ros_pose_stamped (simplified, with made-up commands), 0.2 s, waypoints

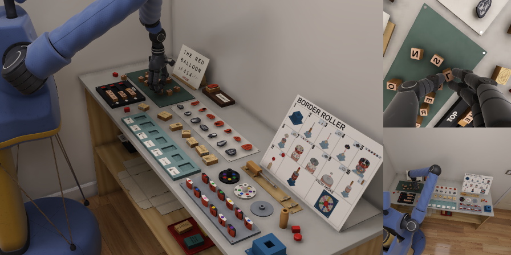R 647 60 41, 0 0 -100, -74 -67 0, 9, tips 0 -16 176, 15 19 178, -15 12 176. Base. Camera 147 -1937 1065, 27 81 -52, 95 -32 0
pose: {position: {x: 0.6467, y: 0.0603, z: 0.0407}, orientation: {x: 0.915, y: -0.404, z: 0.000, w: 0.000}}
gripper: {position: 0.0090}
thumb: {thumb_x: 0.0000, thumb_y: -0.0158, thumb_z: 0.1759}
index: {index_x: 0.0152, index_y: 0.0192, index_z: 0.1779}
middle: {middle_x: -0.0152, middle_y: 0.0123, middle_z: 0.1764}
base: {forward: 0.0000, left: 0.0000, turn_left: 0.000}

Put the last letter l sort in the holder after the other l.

pose: {position: {x: 0.6456, y: 0.0600, z: 0.0607}, orientation: {x: 0.913, y: -0.408, z: -0.001, w: 0.000}}
gripper: {position: 0.0000}
thumb: {thumb_x: 0.0000, thumb_y: -0.0105, thumb_z: 0.1741}
index: {index_x: 0.0152, index_y: 0.0104, index_z: 0.1751}
middle: {middle_x: -0.0152, middle_y: 0.0121, middle_z: 0.1763}
base: {forward: 0.0000, left: -0.0001, turn_left: 0.000}
